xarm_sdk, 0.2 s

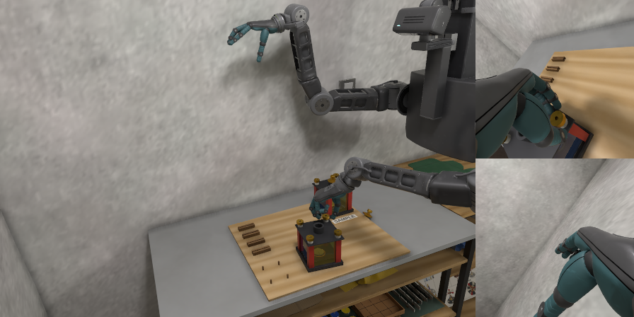R 666 -286 709, 59 -6 -80, 80 -7 59, 96, tips 15 -12 123, 21 106 124, 4 106 125, -13 107 122. L 517 -6 146, 1 1 -100, -78 62 0, 32, tips 15 -23 124, 24 -71 125, 6 -71 125, -10 -41 66. Base. Camera 1069 879 830, -25 -88 -39, -94 31 -10
right.set_servo_cartesian([666.1, -286.0, 709.3, 143.6, 0.3, 85.1])
right.set_gripper_position(850)
right.move_thumb(14.9, -12.0, 123.1)
right.move_index(21.1, 105.7, 124.2)
right.move_middle(3.9, 106.3, 125.3)
right.move_ring(-12.5, 106.7, 121.6)
left.set_servo_cartesian([517.4, -5.9, 145.6, -180.0, 0.5, -128.4])
left.set_gripper_position(287)
left.move_thumb(15.1, -23.2, 124.2)
left.move_index(23.8, -70.6, 125.2)
left.move_middle(6.5, -70.7, 125.0)
left.move_ring(-9.8, -40.7, 65.9)
base.move(0.0, 0.0, 0.0)

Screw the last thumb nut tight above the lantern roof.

right.set_servo_cartesian([666.1, -286.1, 709.2, 143.6, 0.3, 85.1])
left.set_servo_cartesian([517.2, -6.8, 145.7, -180.0, 0.5, -102.4])
left.set_gripper_position(289)
left.move_thumb(15.2, -23.3, 124.3)
left.move_index(23.8, -71.2, 125.3)
left.move_middle(6.5, -70.5, 125.0)
left.move_ring(-9.8, -40.7, 66.0)
base.move(0.1, 0.0, 0.0)
